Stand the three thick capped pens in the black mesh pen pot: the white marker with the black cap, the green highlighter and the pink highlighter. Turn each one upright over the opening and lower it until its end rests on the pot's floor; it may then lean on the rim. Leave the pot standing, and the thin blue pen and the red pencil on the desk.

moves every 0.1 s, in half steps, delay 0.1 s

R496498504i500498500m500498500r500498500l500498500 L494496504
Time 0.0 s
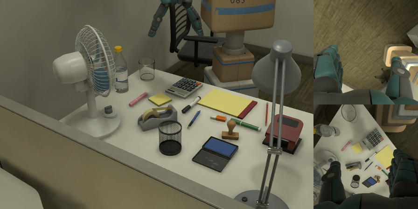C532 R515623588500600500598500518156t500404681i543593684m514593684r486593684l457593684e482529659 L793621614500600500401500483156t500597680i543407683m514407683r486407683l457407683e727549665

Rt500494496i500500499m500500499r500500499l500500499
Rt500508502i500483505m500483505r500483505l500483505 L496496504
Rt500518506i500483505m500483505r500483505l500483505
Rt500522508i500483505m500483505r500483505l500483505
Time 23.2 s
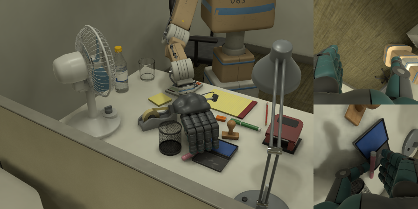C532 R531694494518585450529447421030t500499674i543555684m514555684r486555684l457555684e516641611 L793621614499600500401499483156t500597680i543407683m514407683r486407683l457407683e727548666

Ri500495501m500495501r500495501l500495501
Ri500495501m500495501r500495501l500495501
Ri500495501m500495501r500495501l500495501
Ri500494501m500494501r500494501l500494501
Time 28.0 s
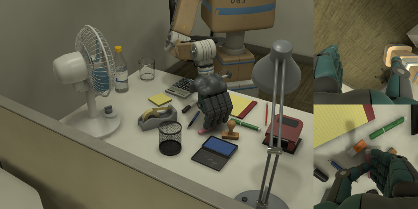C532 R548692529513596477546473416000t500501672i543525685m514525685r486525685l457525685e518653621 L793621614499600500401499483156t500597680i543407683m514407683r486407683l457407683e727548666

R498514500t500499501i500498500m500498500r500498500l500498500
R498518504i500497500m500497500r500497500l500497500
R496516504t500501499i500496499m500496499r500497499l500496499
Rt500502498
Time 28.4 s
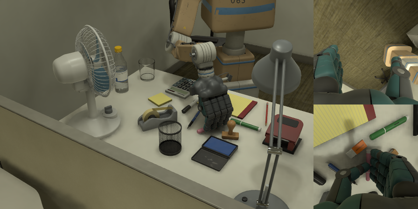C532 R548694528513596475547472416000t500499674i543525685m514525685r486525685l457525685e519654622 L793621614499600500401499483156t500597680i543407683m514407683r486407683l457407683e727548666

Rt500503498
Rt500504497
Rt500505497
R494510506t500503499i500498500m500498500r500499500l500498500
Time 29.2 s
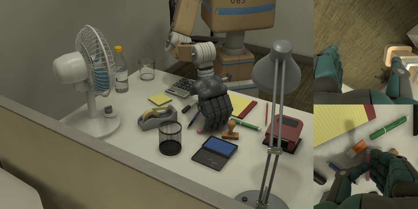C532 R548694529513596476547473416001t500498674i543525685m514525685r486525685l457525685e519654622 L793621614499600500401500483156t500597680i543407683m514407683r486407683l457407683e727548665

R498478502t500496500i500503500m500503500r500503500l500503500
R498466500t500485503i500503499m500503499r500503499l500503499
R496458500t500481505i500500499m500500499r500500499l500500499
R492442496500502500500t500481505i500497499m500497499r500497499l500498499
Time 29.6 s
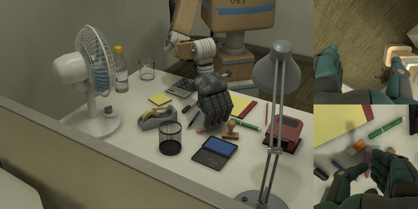C532 R547689529513596477546473416011t500492675i543528685m514528685r486528685l457528685e518652621 L793621614499600500401499483156t500597680i543407683m514407683r486407683l457407683e727548666

R486422489502508498500t500486504i500495499m500495499r500495499l500496499
R482420487506526494500t500490503l500496500
R482440487510548490500l500497500
R484462489512562488500
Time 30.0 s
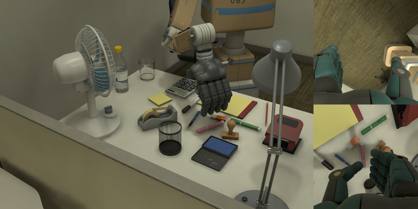C532 R545674526513597478534475409022t500476680i543525684m514525684r486525684l457525684e515645615 L793621614499600500401499483156t500597680i543407683m514407683r486407683l457407683e727548666

R486472489512566488500
R486480491512568490500
R488486492512568490500
R488490492512566490500
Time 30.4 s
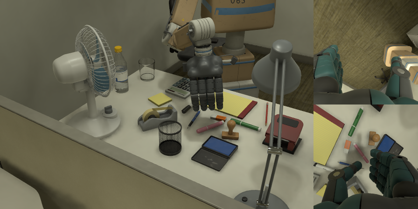C532 R542669524510598482483484403024t500474680i543524683m514524683r486524683l457524683e516639610 L793621614499600500401499483156t500597680i543407683m514407683r486407683l457407683e727548666

R488492492512568492500
R488496494510568492500
R488498494510568492500
R488500494510568494500
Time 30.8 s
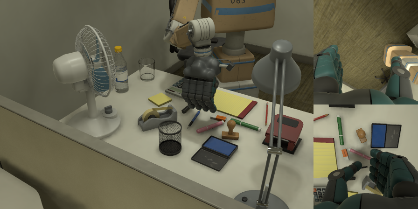C532 R540668522508599486436495423024t500474680i543524683m514524683r486524683l457524683e518635607 L793621614499600500401499483156t500597680i543407683m514407683r486407683l457407683e727548666

R490502494510568494500
R490508494508568496500
R488510494508568496500
R490512494508570496500
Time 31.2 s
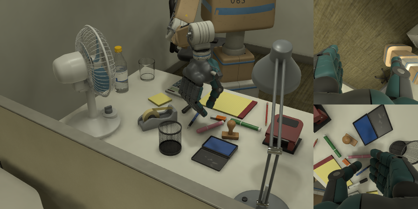C532 R538670520506599491406503465024t500474680i543524683m514524683r486524683l457524683e520632604 L793621614499600500401499483156t500597680i543407683m514407683r486407683l457407683e727548666

R488514494508570498500
R488520494508570500500
R490524494508568500500
R492530496506564500500
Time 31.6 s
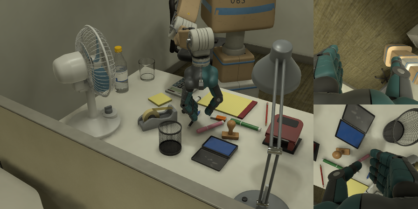C532 R536674518504600495402505518024t500474680i543524683m514524683r486524683l457524683e522630602 L793621614499600500401499483156t500597680i543407683m514407683r486407683l457407683e727548666

R492534498504558500500
R494530498504546500500
R494524500502534500500
R496516502500520502500
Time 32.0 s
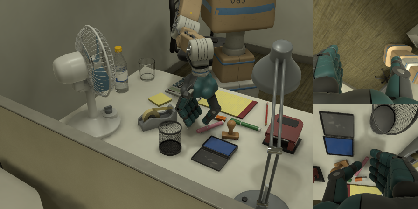C532 R535682516503600499417503555024t500474680i543524683m514524683r486524683l457524683e525628600 L793621614499600500401499483156t500597680i543407683m514407683r486407683l457407683e727548666

hold
R498498504500500500500
hold
hold
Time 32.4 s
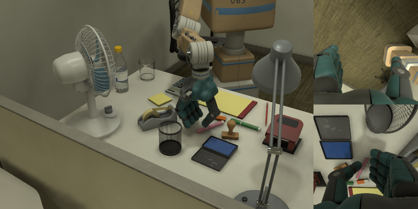C532 R535684516502600499420502560024t500474680i543524683m514524683r486524683l457524683e526628600 L793621614499600500401499483156t500597680i543407683m514407683r486407683l457407683e727548666

R498514504
R496530504
R496536506
R498532504
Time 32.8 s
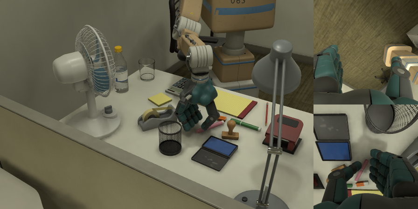C532 R534688516502600499420502560024t500474680i543524683m514524683r486524683l457524683e526629600 L793621614499600500401499483156t500597680i543407683m514407683r486407683l457407683e727548666

R498524504
R498514504
R498504504
hold
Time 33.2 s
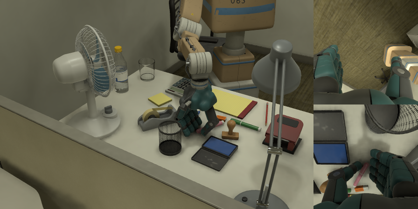C532 R534694516502600499420502560024t500474680i543524683m514524683r486524683l457524683e527630601 L793621614499600500401499483156t500597680i543407683m514407683r486407683l457407683e727548666

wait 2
R498498504
hold
R496500502
R494500502
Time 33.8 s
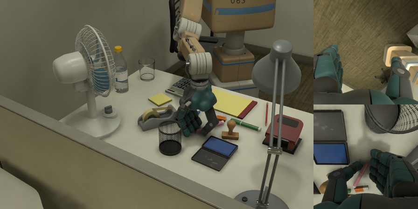C532 R534694516502600499420502560024t500474680i543524683m514524683r486524683l457524683e527630601 L793621614499600500401499483156t500597680i543407683m514407683r486407683l457407683e727548666

hold
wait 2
R498500504
R498502504
Rt500499500
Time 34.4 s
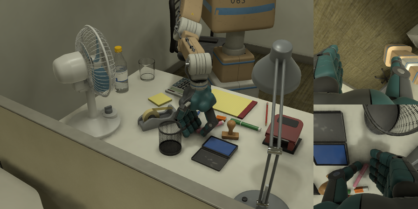C532 R534694516502600499420502560024t500474680i543524683m514524683r486524683l457524683e527630601 L793621614499600500401499483156t500597680i543407683m514407683r486407683l457407683e727548666

hold
hold
R504500508t500505500i500495500m500495500r500495500l500495500
R508496512
R506498510
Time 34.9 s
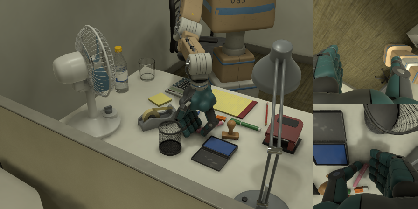C532 R534694517502600498420502560021t500475680i543522683m514522683r486522683l457522683e527630601 L793621614499600500401499483156t500597680i543407683m514407683r486407683l457407683e727548666

R500500506t500505500i500495500m500495500r500495500l500495500
Rt500505500i500495500m500495500r500495500l500495500
Rt500505500
Rt500505500i500495500m500495500r500495500l500495500
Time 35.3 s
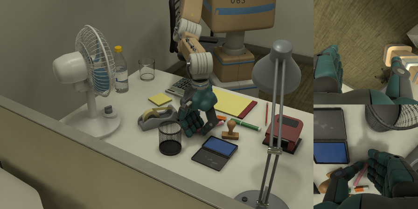C532 R535694517502600498420503560010t500480680i543516683m514516683r486516683l457516683e527632602 L793621614499600500401499483156t500597680i543407683m514407683r486407683l457407683e727548666

R498502506t500499500i500495500m500495500r500501500l500495500
Rt500499500i500495500m500495500l500495500
R498502506i500494500m500494500l500494500
hold
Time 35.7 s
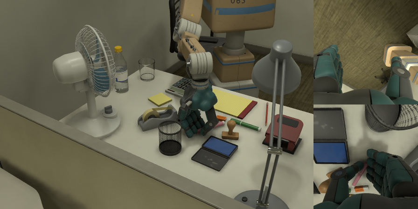C532 R535694517502600498420503560008t500479681i543513684m514513684r486513684l457513684e527632602 L793621614499600500401499483156t500597680i543407683m514407683r486407683l457407683e727548666

Rt500502500i500499500m500499500r500499500l500499500 L494496506
R500502504t500507498i500498499m500498499r500498499l500498499
Rt500512496i500496498m500496498r500496498l500496498
Rt500514494i500495497m500495497r500495497l500495497
hold
Rt500513495i500495498m500495498r500495498l500495498
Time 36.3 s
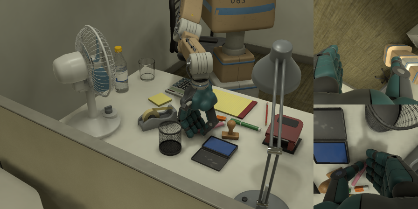C532 R535694517502600498420503560006t500480680i543512684m514512684r486512684l457512684e527631602 L793621614499600500401499483156t500597680i543407683m514407683r486407683l457407683e727548666

hold
Rm500494498
R498492506
R498484506
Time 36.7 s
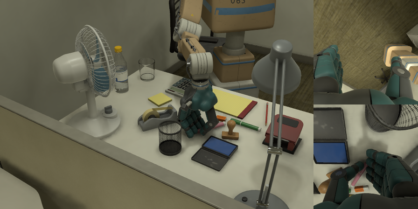C532 R535694517502600498420503560005t500481680i543512683m514512683r486512683l457512683e527632602 L793621614499600500401499483156t500597680i543407683m514407683r486407683l457407683e727548666

R496468502496498502500
R494452500490494504500
R490432496482488505500
R486418493474482509500
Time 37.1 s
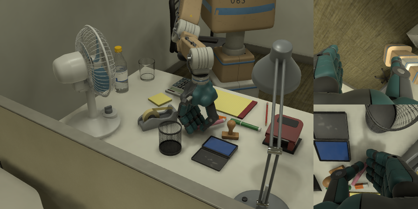C532 R534688517500600495419503558005t500481680i543512683m514512683r486512683l457512683e525633603 L793621614499600500401499483156t500597680i543407683m514407683r486407683l457407683e727548666

R484410489467476515500
R480414487467474519500
R479420483465474523500
R477428481463474525500
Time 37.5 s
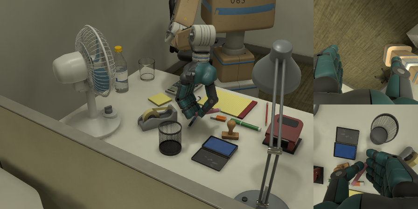C532 R531670514493596472410506542005t500481680i543512683m514512683r486512683l457512683e518638608 L793621614499600500401499483156t500597680i543407683m514407683r486407683l457407683e727548666

R475434483463474527500
R475438483463474531500
R477444481463476533500
R477450481463478535500
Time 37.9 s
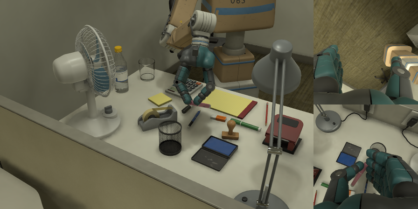C532 R526655510482581444403495523005t500481680i543512683m514512683r486512683l457512683e513643615 L793621614499600500401499483156t500597680i543407683m514407683r486407683l457407683e727548666

R475454481465480537500
R475460479464480539500
R477466479464482541500
R477474481464486541500
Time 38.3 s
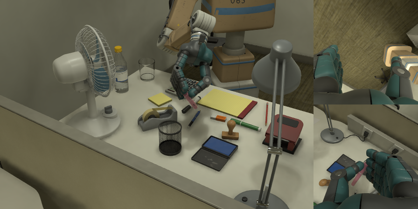C532 R521645505474557422404473512005t500481680i543512683m514512683r486512683l457512683e510650622 L793621614499600500401499483156t500597680i543407683m514407683r486407683l457407683e727548666

R479480483468490539500
R482490487473492533500
R486498491479496525500
R490504496487498518500
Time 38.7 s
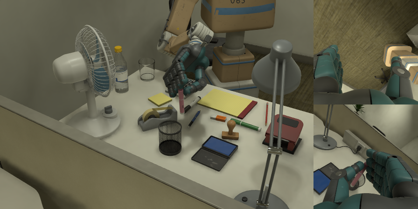C532 R517640501469529409414450513005t500481680i543512683m514512683r486512683l457512683e511657631 L793621614499600500401499483156t500597680i543407683m514407683r486407683l457407683e727548666

R496502498494498508500
hold
hold
hold
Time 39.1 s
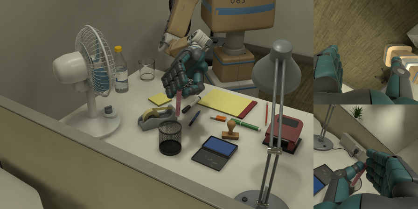C532 R516640500468521407418444515005t500481680i543512683m514512683r486512683l457512683e512659633 L793621614499600500401499483156t500597680i543407683m514407683r486407683l457407683e727548666

R484500491
R473506481t500512496r500494498
R475524481
R484542487
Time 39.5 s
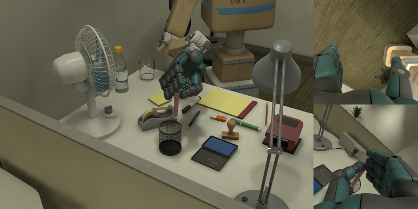C532 R514641497468521408418444515005t500481680i543512683m514512683r486512683l457512683e510658632 L793621614499600500401499483156t500597680i543407683m514407683r486407683l457407683e727548666

R494556494
R500558500
R502560502500500500500
R502560502
